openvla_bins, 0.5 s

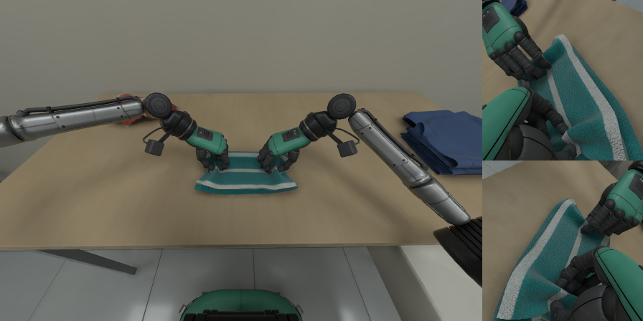R 105 26 475, -2 66 75, -100 -1 -2, 19, tips 17 38 120, 21 68 124, 4 74 124, -13 74 122, -27 75 109. L -73 21 480, 2 66 75, -100 2 1, 4, tips 16 -33 122, 17 -61 123, 7 -44 69, -10 -40 61, -21 -40 55. Base. Head 0 35. Camera 1197, 0 -66 -75

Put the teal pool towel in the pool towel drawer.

123 128 128 128 128 128 99 127 113 132 128 134 130 128 128 129 128 130 128 128 129 128 133 128 128 128 128 128 63 126 143 131 125 113 131 127 127 131 128 128 131 128 128 132 128 128 128 128 128
